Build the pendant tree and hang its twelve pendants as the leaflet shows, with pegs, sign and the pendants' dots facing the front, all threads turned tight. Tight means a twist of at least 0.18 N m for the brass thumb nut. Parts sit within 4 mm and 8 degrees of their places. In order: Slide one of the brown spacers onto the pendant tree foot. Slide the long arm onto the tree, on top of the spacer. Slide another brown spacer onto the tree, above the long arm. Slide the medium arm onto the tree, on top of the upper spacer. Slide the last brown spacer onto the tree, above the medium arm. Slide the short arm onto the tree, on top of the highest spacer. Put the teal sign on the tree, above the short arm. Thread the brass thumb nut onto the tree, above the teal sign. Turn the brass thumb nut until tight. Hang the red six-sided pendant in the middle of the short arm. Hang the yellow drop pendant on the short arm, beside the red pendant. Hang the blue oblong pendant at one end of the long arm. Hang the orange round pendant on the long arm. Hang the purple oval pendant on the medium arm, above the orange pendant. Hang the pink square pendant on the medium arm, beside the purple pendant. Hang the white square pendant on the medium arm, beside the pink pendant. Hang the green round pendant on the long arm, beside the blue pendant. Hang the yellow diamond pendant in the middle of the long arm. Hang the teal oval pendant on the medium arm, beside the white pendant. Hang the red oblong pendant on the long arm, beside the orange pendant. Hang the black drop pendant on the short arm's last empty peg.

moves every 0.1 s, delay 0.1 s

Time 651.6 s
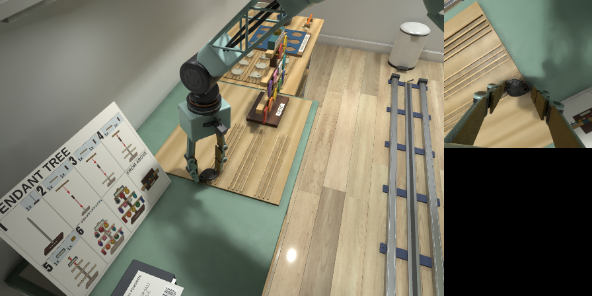C543 R490691431500600500414500450070e566526389

hold
R500501500
R500501500
hold
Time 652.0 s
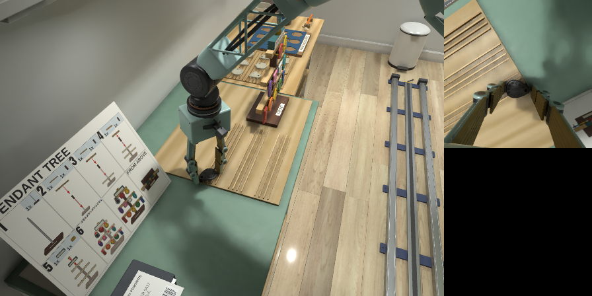C543 R490692431500600500414500450070e566526389

R500501500500500500485
hold
hold
hold
hold
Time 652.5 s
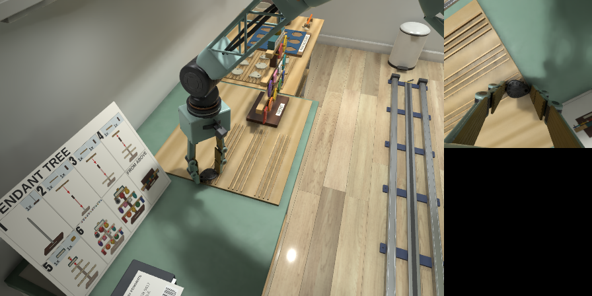C543 R491692431500600501414500449060e566527389

hold
R499501500499500501494
hold
hold
R500498500
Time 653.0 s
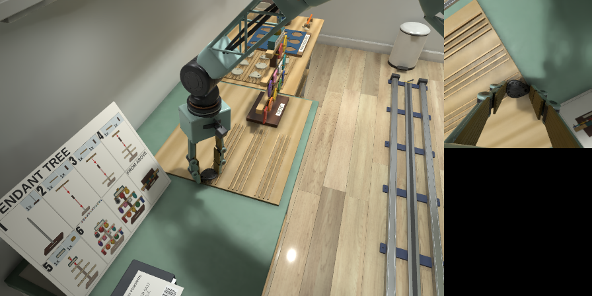C543 R491692431500600500414500450060e566527390

R500494500
R501485501500501502500
R504479502500502504500
R511476507500504508500
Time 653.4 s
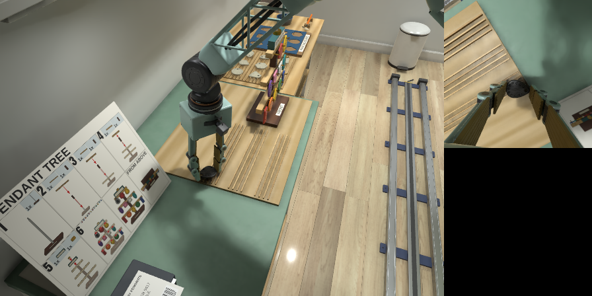C543 R491687431497600500413497451060e569522389

R518476512499506512500
R527475518498508514500
R534474523497509515500
R538474526498509514500
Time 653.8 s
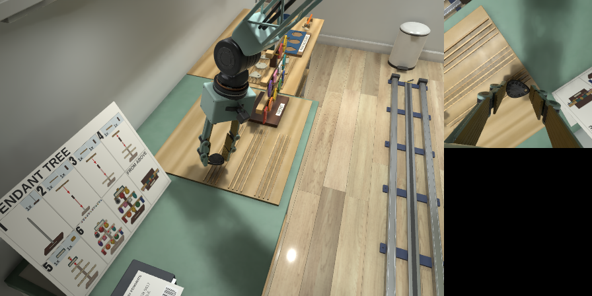C543 R501677438478598501411480460060e586507392

R539474526498508513500
R536476524498507511500
R534477522498507509500
R532477521498507509500
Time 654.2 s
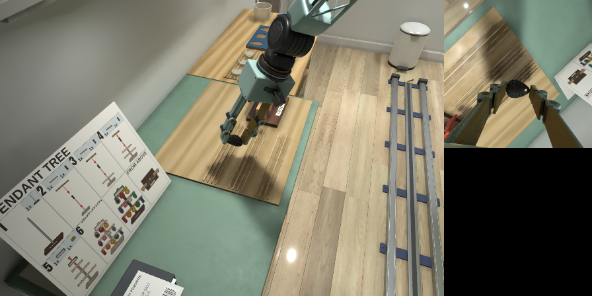C543 R516667448461592502412463470060e604496397

R532477520498508509500
R532476521498508510500
R533474523497509511500
R534472525497510512500
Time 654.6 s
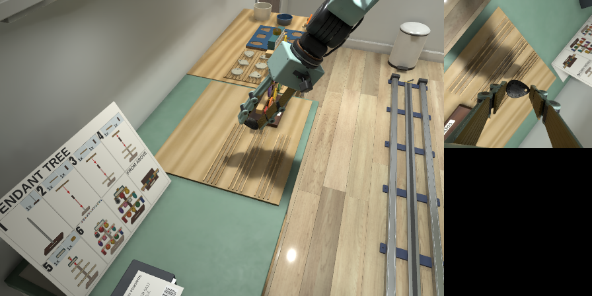C543 R529656456448586505415450482060e619489400

R534470527497511514500
R534470529497511515500
R534470532498511515500
R533471535498512514500
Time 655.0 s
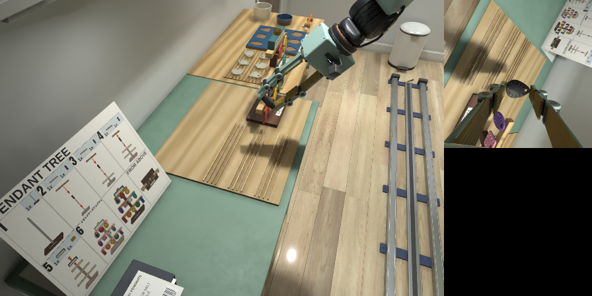C543 R544644468433574511426433497060e635484403

R531472538498512514500
R529474539498512515500
R525479540498512515500
R521483539499512516500
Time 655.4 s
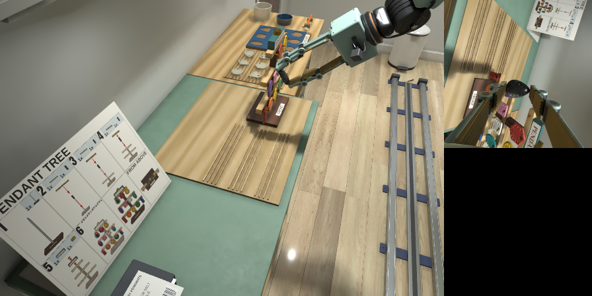C543 R556633484423560521441420511060e647483408

R512490534500511515500
R503497526502509514500
R496502516502507511500
R493504509502504508500
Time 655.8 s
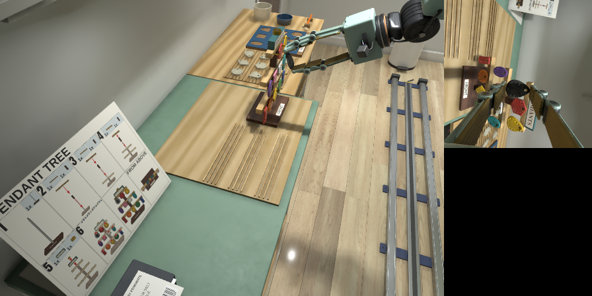C543 R559631496416544532459410516060e649488417

R494503502
hold
R499501499500500500500
hold
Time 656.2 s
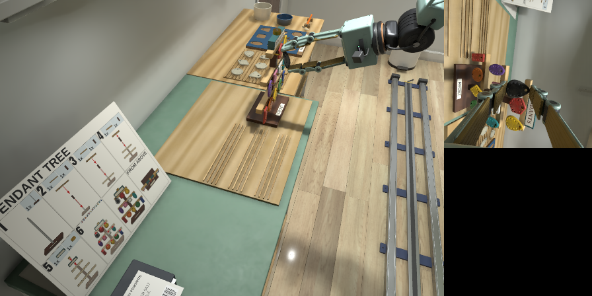C543 R558631496415541534462409516060e648490420

hold
R499500499
R497501500
R494502501
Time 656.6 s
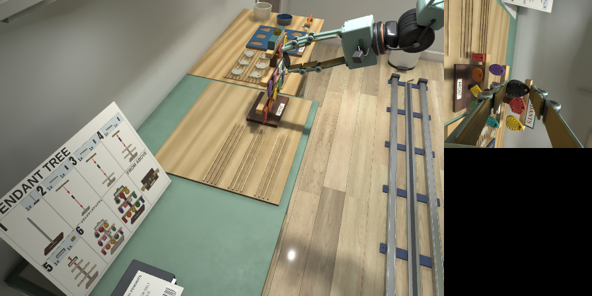C543 R557631496415541534462409516060e648490420

R493503502
R493503501500500501500
R494503502
R495503502502500504500
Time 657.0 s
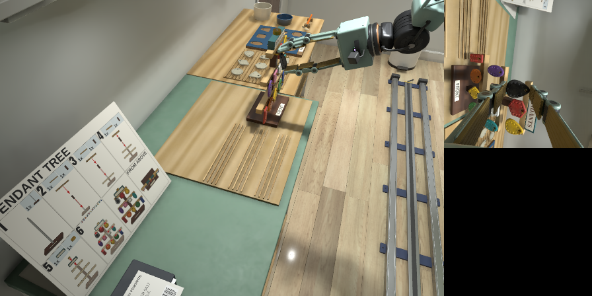C543 R554633497415541534463409516060e646492421

R496503502503500506500
R496503502504500510500
R496504501504500512500
R497505502505500514500
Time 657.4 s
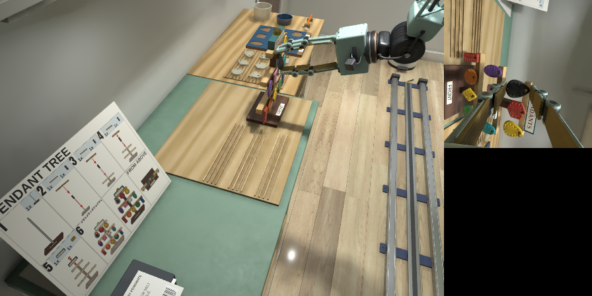C543 R552634497411530535473405512060e643499428

R497504501506500514500
R496504502505500513500
R495503502504499511500
R496502502503500508500
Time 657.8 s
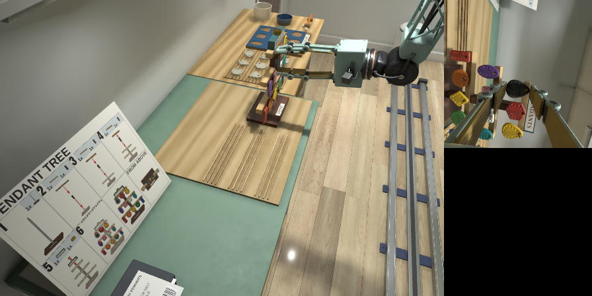C543 R551635498408512537489401505060e640511439

R497502502502500506500
R498501500501500503500
hold
hold
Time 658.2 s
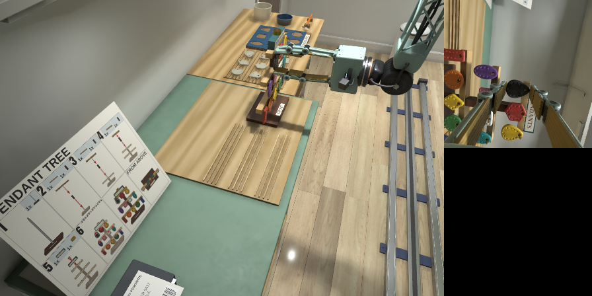C543 R550636499407506537494400503060e638515442

R500500500500500500510
R500500500500500500507
hold
hold
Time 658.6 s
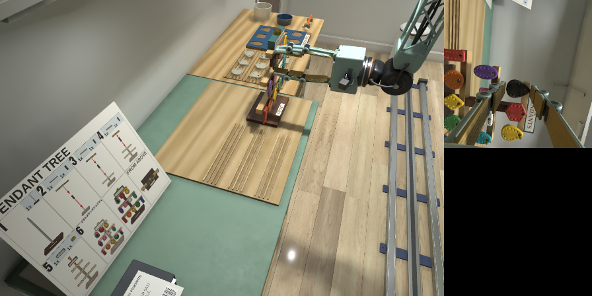C543 R550636499407507537494400503070e638515442

hold
hold
hold
hold
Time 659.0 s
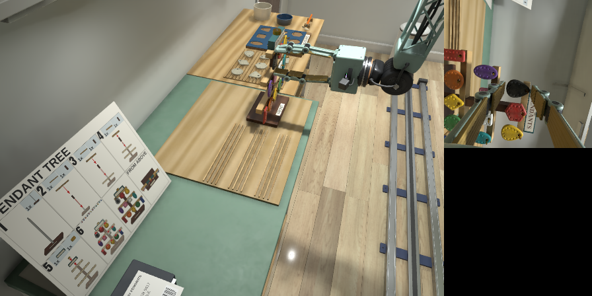C543 R550636499407507537494400503067e638515442

hold
hold
hold
hold
R502500499
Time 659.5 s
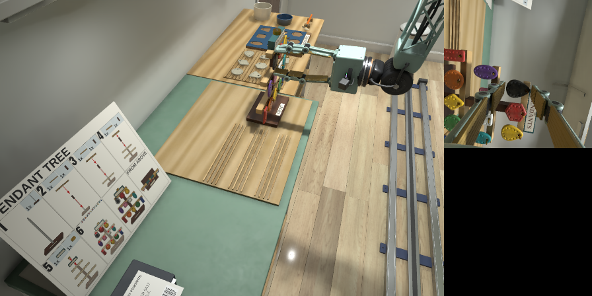C543 R550636499407507537494400503067e638515442

R505499498
R513498495
R520496492
R530493488
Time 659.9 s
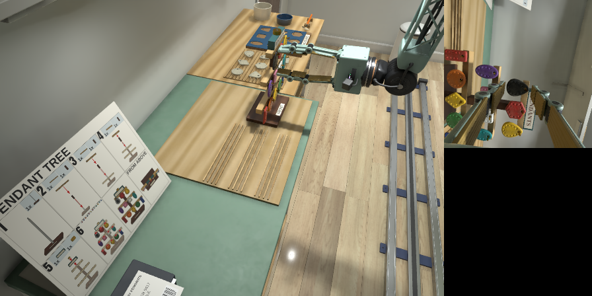C543 R555635497407507537494400503067e642514442

R537491486
R542489484
R543487484
R539487485
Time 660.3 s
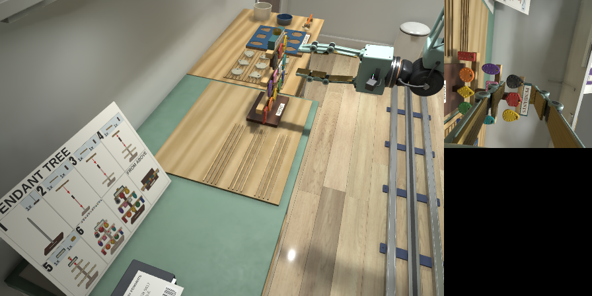C543 R571631490408507538494400503067e654508441

R533490487
R522493491
R514495494
R506498498
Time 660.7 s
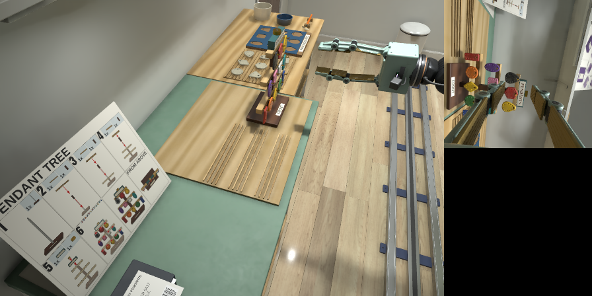C543 R581627486408507538494400503067e662504439

R502500500
hold
hold
hold
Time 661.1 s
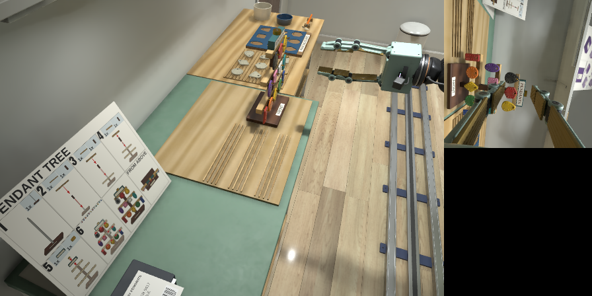C543 R582627486407507537494400503067e663504440

hold
hold
hold
hold
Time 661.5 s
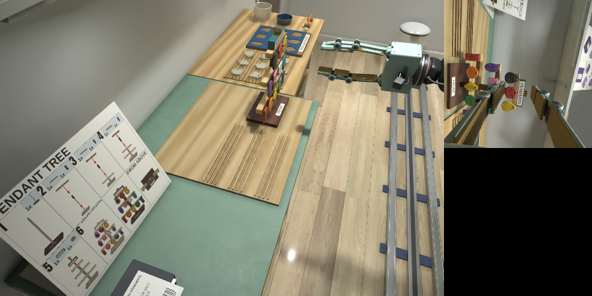C543 R582627486407507537494400503067e663504440

hold
hold
hold
hold
